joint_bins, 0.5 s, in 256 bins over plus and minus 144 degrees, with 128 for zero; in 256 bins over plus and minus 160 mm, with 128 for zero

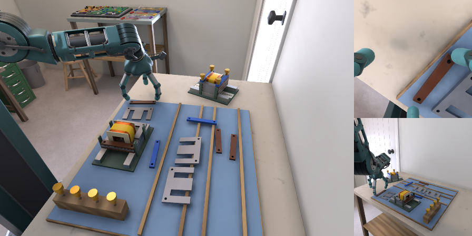R joints -36 14 74 43 -72 106, 366 311 42, -2 9 -100, 22 -97 -9, 107, tips 0 -62 153, 54 31 153, -53 31 152. Torso joints 796. Base. Camera 665 -288 455, -21 74 -64, 97 25 -3

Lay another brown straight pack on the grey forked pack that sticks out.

128 128 126 128 129 127 157 128 136 128 121 124 128 136 124 128 128 128 128 128
